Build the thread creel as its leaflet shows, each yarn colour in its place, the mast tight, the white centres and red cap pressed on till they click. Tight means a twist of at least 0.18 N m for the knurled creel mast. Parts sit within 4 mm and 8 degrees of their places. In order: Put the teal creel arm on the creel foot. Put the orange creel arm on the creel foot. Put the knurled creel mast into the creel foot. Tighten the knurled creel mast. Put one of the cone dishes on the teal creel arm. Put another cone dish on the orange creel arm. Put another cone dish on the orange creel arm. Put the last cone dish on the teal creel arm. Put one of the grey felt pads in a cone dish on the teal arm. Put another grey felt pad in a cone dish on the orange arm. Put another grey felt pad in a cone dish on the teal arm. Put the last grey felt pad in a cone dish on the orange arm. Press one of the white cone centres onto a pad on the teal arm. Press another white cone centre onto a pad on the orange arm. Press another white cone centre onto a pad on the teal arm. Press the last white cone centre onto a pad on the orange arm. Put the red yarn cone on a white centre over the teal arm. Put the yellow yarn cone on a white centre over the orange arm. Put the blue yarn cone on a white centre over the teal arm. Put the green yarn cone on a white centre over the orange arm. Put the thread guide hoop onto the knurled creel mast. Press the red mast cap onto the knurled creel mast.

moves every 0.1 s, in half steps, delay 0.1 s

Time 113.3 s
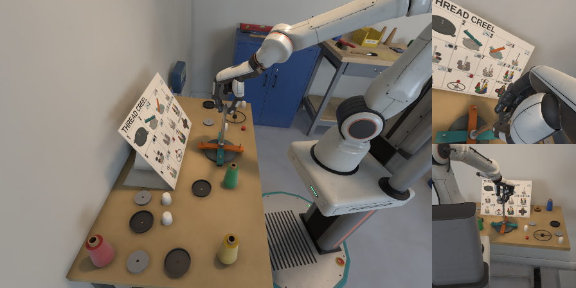C542 R514611425499600499413500550015t522549676i533584678m508586678r486559580l469559573e635503383

R503498501501540497500
R503498501502546499500
R503498501502552499500
R503498501501554497500
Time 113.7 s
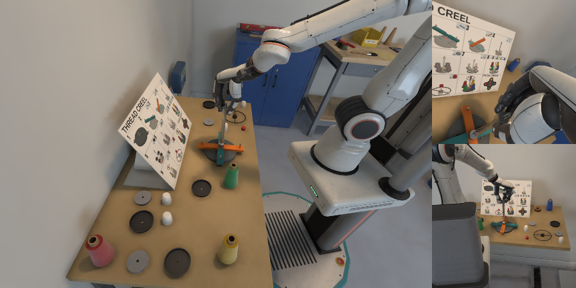C542 R514611424499600499436500577015t522549676i533584678m508586678r485560580l469559572e633503386

R503498501501554497500
R503498501501554497500
R503498501499554498500
R503498501499554498500
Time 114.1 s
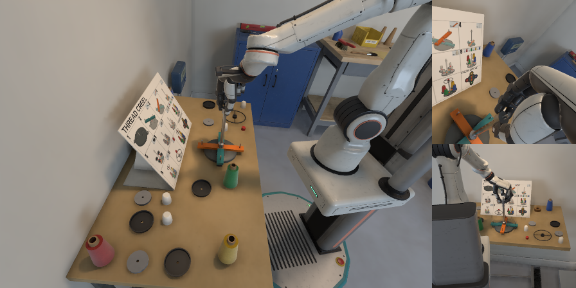C542 R514611424499600500467500595015t522548676i533584678m508586678r485560580l469559572e623501389

R503498501498552496500
R503498501498552496500t499522492i498488496m500486493r500501499
R504498500499554498500
R504498500499554498500
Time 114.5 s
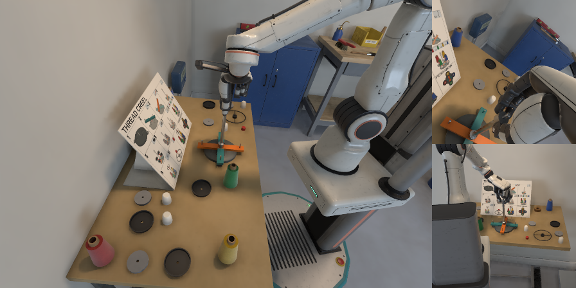C542 R513611425499600500513500599015t522548676i533584678m508586678r486561580l469559572e610501390

R504498500499554498500
R504498498499552498500
R504498498498552496500
R504496500496554497500
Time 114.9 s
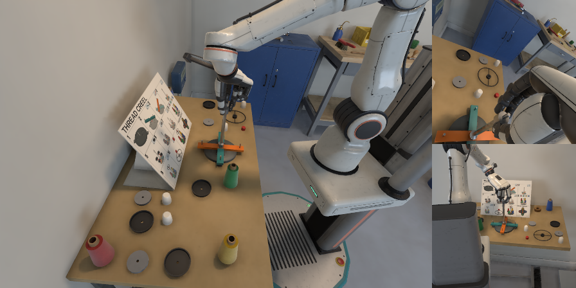C542 R513611425499600500551500586015t522548676i533584678m509586678r486561579l469559572e597503390

R504498498497554499500
R504498498500552500500
R504496498499552498500
R504496498497554499500
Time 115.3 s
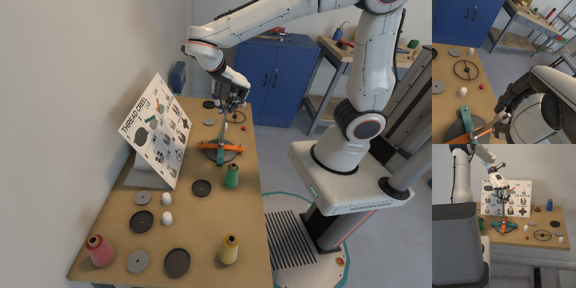C542 R513611425499600501578500562015t522548676i533583678m509586678r486561579l469559572e586507392

R504496498497554499500
R504496498498554501500
R503496496498554501500t500523492i498491496
R505496496498554501500
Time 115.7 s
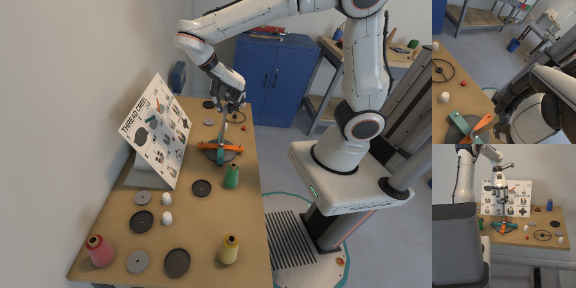C542 R513611425500600501598500521015t519548675i533582677m509586678r486561579l469559572e578510396

R505496496496554502500
R504496494496540502500
R502496495497518499500t505523493m499484493
hold
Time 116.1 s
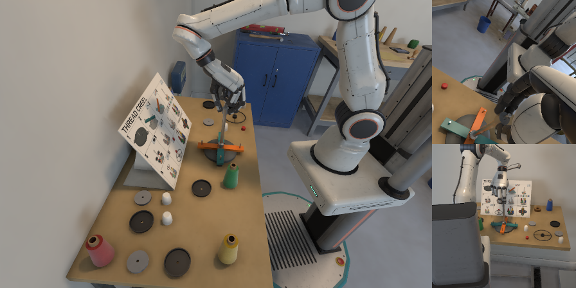C542 R513611426500600500599500490015t516548675i533582677m509587678r486561579l469559572e575513400

R503496492
R504498498500500500500t507523493i499492498
hold
Rt508524493
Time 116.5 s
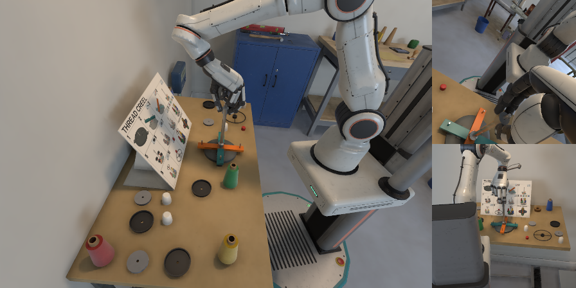C542 R513611426501600501599499488015t516548675i534582677m509587678r486561579l469559572e574513400

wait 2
Rt508523492
R503498496499498503500t504511497i499497499m500492497
R501498493497494504500t500499500i500501500m500500501
R501498493496488502500m500501500
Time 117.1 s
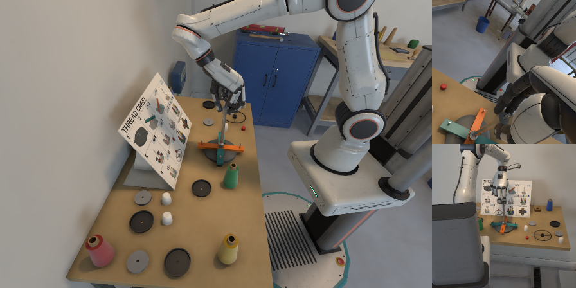C542 R513611426500600501599500489016t517547676i534582677m509587678r486561579l469559572e574513400

R502498495498484501500t499498500i500501500m500502500
R501500497498472501500t499498500i500501500m500502499
R501500497498456501500t499497500i500502500m500503500
R501498497500438500500t502496500i499507500m500503500r500499502l500499502
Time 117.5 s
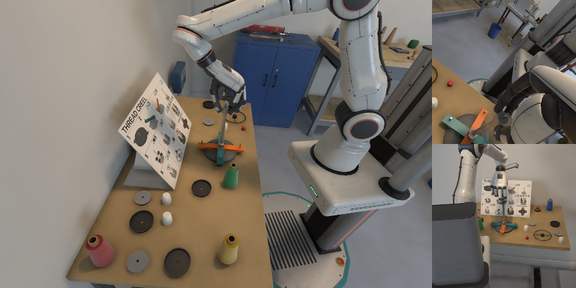C542 R513611425500600499600500506021t517544676i535585678m509589678r486561579l469559572e576512399

R501498497501422502500t503497501i499507500m500502500r500497509l501497508
R502498499501414502500t504499501i499506500r500498506l501498505
R504498498500414500500i500501500r500499504l501498508
R502496499502414499500r500498505l501499506
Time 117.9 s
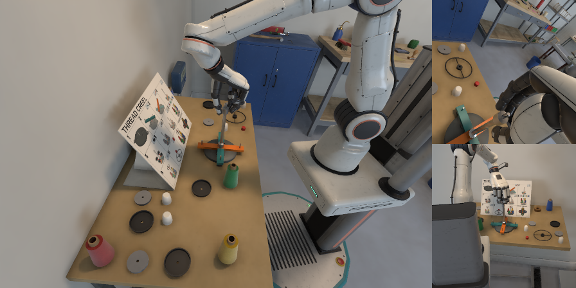C542 R513611425499600499585501553029t520541677i534592678m509592678r486558586l469557578e584508393

R502498499503418501500t501500500i500499500
R502498499501430502500r500499504
R502498499501448502500r500500503
R502498499501472502500r500501502l500500501
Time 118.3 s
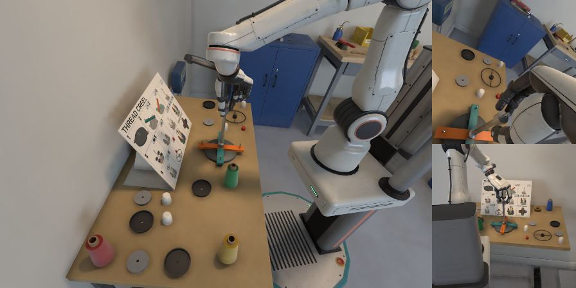C542 R514611424500600499537501593029t521541677i534592678m509592678r486556592l470556584e599503390

R502498499
R500498500500498500500
hold
hold
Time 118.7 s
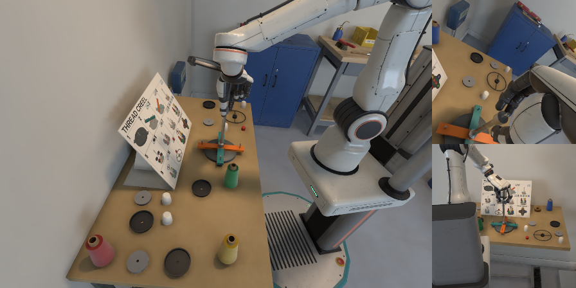C542 R514611424500600499529501596029t521541677i534592678m509592678r486557593l469556585e603502390

hold
hold
R501500502
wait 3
R503498501500504500500t500506500i500496500m500494500
R503498501500508500500
R501500502500510500500t500506500i500495500m500494500
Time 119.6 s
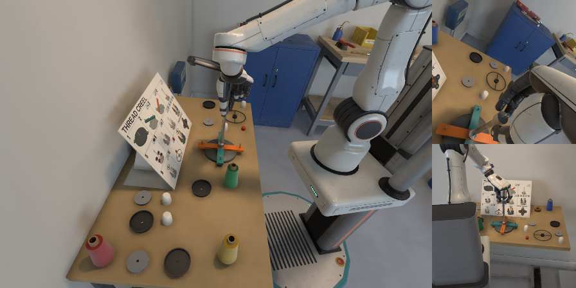C542 R514611425500600499530501595027t521543677i534591678m509590678r486557593l469556585e603502390

R501500502500514500500t500501499i500495500m500498499
R501500502500526500500i500495500m500499499
R501500502500538500500t500503499i499500500m500498499
R500500500500544500500t502514497i499497499m500494498r500500499l501500498
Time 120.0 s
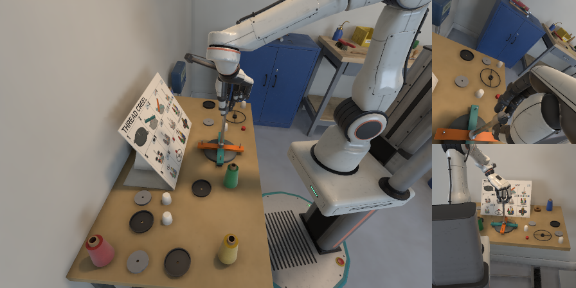C542 R514611425499600500546501589019t521545677i534585678m509586678r486557593l469556585e599503390

R500500500499548498500t503524493i498492497m500489496r500500496l501501496
R501500502499550498500t504529490i498488495m499486494r500500496
R501500502497550499500t506528490r500500496l501501496
R503500501498550501500i498489496m499485494r500500496l501501497
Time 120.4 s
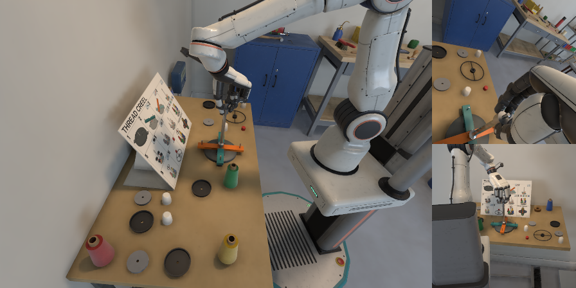C542 R513611425500600500574500567015t517548676i534584677m509586678r486557590l470557581e589506391

R503498501500552500500t510527491r500501496l501501497
R503498501499552498500t511527491r500501496l500501497
R503498501497550499500
R503498501498536501500t514527491r499501496l500501497
